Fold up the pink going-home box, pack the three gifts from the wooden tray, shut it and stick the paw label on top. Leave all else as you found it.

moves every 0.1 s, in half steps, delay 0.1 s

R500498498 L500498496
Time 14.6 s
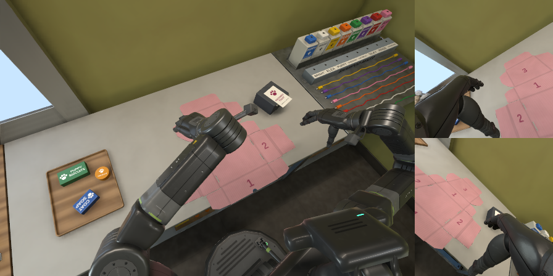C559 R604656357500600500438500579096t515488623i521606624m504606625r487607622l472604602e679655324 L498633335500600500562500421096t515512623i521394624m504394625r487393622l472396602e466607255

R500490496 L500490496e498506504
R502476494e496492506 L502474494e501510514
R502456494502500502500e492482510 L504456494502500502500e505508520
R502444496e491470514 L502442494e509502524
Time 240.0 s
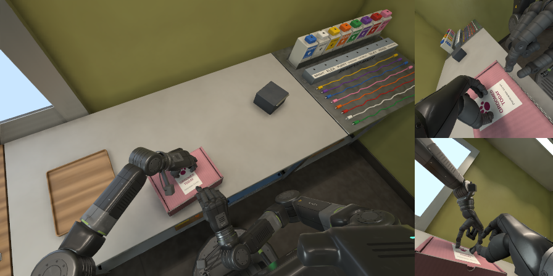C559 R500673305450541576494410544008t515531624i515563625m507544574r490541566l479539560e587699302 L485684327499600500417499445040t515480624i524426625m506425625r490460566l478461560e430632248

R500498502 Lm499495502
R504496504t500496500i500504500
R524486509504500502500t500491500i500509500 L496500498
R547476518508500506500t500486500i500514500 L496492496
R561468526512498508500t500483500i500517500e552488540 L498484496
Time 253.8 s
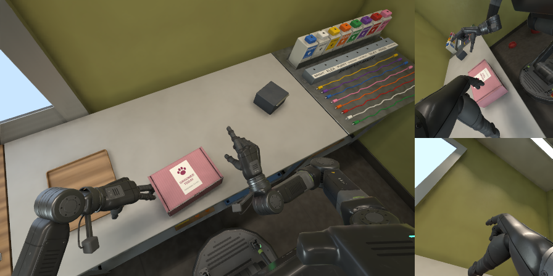C559 R523651341448535578497408539072t515488623i515606623m507544574r490541566l479539560e617680329 L452659291499600499417498445096t515512623i524394624m506394625r490460566l478461560e425623206

done
